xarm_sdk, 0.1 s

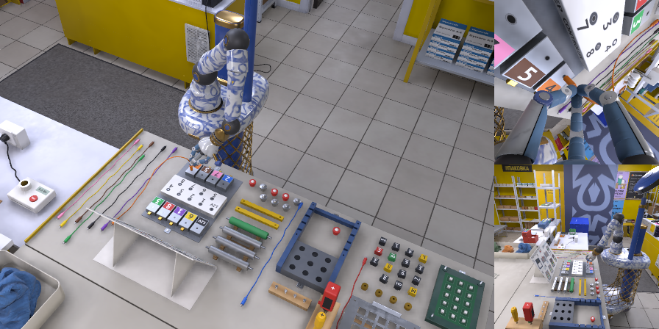R 381 130 920, 36 -52 -78, 36 -69 63, 1, tips 0 -8 147, 7 4 147, -8 4 147. Base. Camera 1536 928 2382, -62 -29 -72, -46 88 4
arm.set_servo_cartesian([380.6, 130.3, 920.5, 141.2, -3.3, 30.4])
arm.set_gripper_position(4)
arm.move_thumb(0.0, -7.8, 146.9)
arm.move_index(7.3, 4.3, 147.3)
arm.move_middle(-7.7, 4.3, 147.3)
base.move(0.0, 0.0, 0.0)

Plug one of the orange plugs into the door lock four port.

arm.set_servo_cartesian([381.7, 127.5, 920.4, 148.5, -2.9, 30.5])
arm.set_gripper_position(46)
arm.move_thumb(0.0, -11.9, 146.4)
arm.move_index(10.2, 5.7, 146.0)
arm.move_middle(-10.5, 5.8, 146.2)
base.move(0.1, -0.1, 0.0)
